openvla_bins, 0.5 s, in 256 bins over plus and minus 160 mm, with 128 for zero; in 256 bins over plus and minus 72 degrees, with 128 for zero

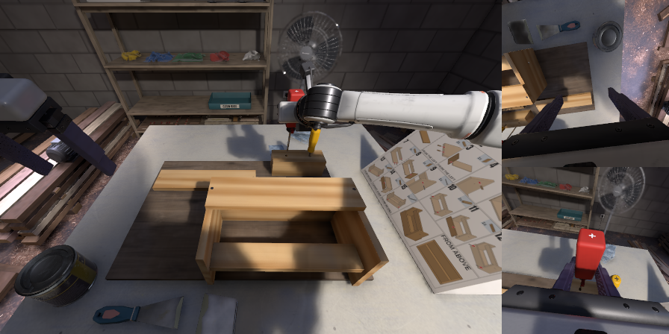R 131 -156 607, 0 -16 99, 100 -1 0, 42. L -326 0 353, 0 53 85, -100 0 0, 112. Base. Head 0 43. Camera 530, 0 -73 -68

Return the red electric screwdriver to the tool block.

129 137 137 129 127 129 64 128 128 128 128 128 128 222 128 128 128 128 128
